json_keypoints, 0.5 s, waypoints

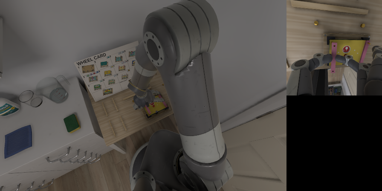R 333 286 67, 11 -10 -99, 72 -67 15, 7, tips 0 -17 158, 30 114 166, 0 13 160, -30 114 166. Base. Head 20 62. Camera -1 179 860, 44 16 -88, 35 -94 0
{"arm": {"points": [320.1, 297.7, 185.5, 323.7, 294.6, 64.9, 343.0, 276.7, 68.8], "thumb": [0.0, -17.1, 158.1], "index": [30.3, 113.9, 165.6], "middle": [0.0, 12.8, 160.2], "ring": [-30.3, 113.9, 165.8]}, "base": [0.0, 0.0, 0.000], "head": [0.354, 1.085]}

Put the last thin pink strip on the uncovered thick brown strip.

{"arm": {"points": [318.0, 299.2, 179.7, 323.3, 294.0, 59.6, 337.8, 280.6, 62.4], "thumb": [0.0, -15.7, 157.1], "index": [30.3, 113.7, 165.8], "middle": [0.0, 9.9, 158.6], "ring": [-30.3, 114.3, 165.5]}, "base": [-0.1, 0.0, 0.000]}
